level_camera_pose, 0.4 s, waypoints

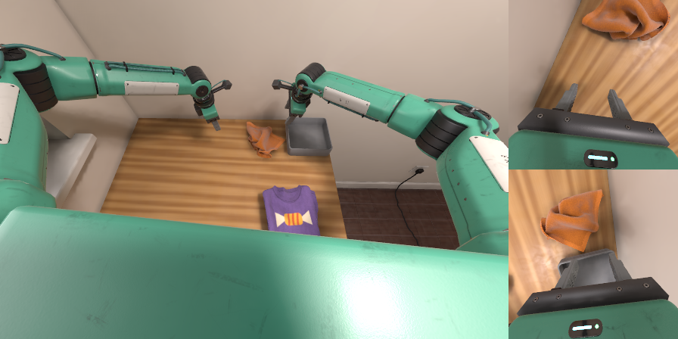R 138 587 596, -17 95 26, 3 -25 97, 60. L -157 596 567, 9 98 18, 35 14 -93, 60. Base. Head 6 60. Camera 757, 0 87 50, 100 0 0
R534647399483595526503475597060 L461649392509598518535514407060 B500500500 E500500

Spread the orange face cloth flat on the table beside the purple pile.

R534652399 L461654392
